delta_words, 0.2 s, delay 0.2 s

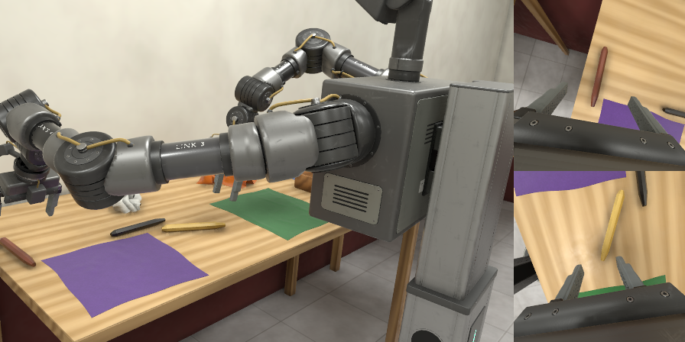R -58 434 1243, -18 98 -12, -72 -5 69, 59. L -495 430 985, -32 91 28, 66 0 76, 110. Base. Camera 1346, 2 28 96, 100 -7 0

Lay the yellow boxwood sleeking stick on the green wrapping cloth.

R left 34 down 11 near 3 tipnear 2 cw 16 tipleft 1 close 4 L right 0
